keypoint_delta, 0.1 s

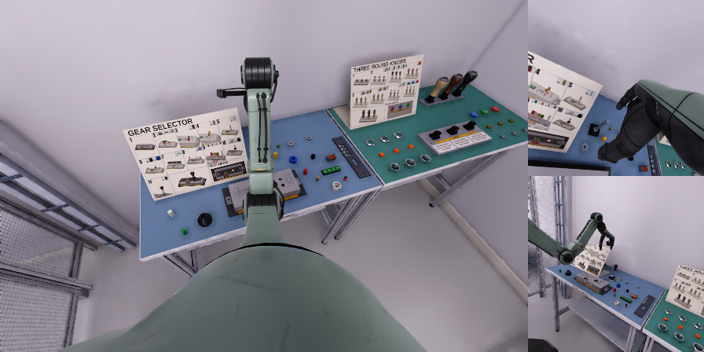R -36 506 612, 0 100 0, -3 0 100, 60, tips 20 1 149, 20 107 150, 8 53 90, -13 48 80. Base. Camera 1650, 0 82 58, 100 0 0

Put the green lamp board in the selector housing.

R555510501504500514496500487t500510500i500489492m500500500r500500500 B500500500
